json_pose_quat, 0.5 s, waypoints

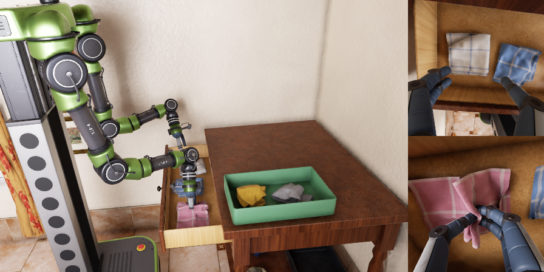R 439 -83 663, 1 7 -100, 13 99 7, 0, tips 0 -6 141, 12 7 144, -12 6 144. L 443 286 762, 21 -2 -98, -8 -100 0, 90, tips 0 54 146, 12 -53 147, -12 -52 147. Base. Camera 363 -1187 1542, 12 89 -43, 99 -16 -5
{"right": {"position": [0.439, -0.083, 0.663], "rotation": [0.003, 0.064, 0.997, 0.037], "gripper": 0.000, "thumb": [0.000, -0.006, 0.141], "index": [0.012, 0.007, 0.144], "middle": [-0.012, 0.006, 0.144]}, "left": {"position": [0.443, 0.286, 0.762], "rotation": [0.005, 0.994, -0.042, 0.106], "gripper": 0.090, "thumb": [0.000, 0.054, 0.146], "index": [0.012, -0.053, 0.147], "middle": [-0.012, -0.052, 0.147]}, "base": [0.000, 0.000, 0.000]}

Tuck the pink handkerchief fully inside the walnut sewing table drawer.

{"right": {"position": [0.431, -0.161, 0.802], "rotation": [0.056, 0.043, 0.985, 0.159], "thumb": [0.000, 0.015, 0.129], "index": [0.012, -0.012, 0.135], "middle": [-0.012, -0.012, 0.135]}, "left": {"position": [0.443, 0.285, 0.762], "index": [0.012, -0.052, 0.147], "middle": [-0.012, -0.053, 0.147]}}
